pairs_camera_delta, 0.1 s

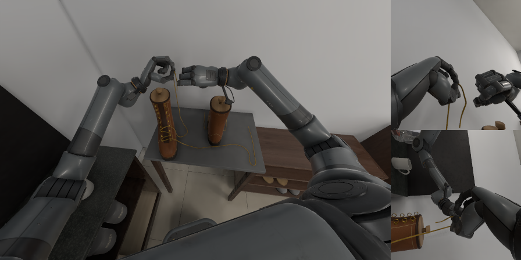R -51 -184 503, -80 -12 58, -59 11 -80, 3, tips 17 32 107, 25 60 109, 6 44 75, -13 40 67. L -79 -232 505, 97 -4 26, -4 96 28, 0, tips 17 -40 108, 24 -50 109, 6 -45 65, -13 -42 58. Base. Camera 631, 0 -65 -76

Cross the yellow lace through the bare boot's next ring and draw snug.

R: position x=+0 y=+0 z=+0 grip=+1 thumb thumb_x=+0 thumb_y=+0 thumb_z=+0 index index_x=+0 index_y=+0 index_z=+0 middle middle_x=+0 middle_y=+0 middle_z=-1 ring ring_x=+0 ring_y=+0 ring_z=+0 | L: position x=+0 y=+0 z=+0 rotation rx=+0.0 ry=+0.0 rz=+0.1 thumb thumb_x=+1 thumb_y=-5 thumb_z=-2 index index_x=+0 index_y=+4 index_z=-2 middle middle_x=+0 middle_y=+0 middle_z=+0 ring ring_x=+0 ring_y=+0 ring_z=+0 | base forward=+0 left=+0 turn_left=+0.0
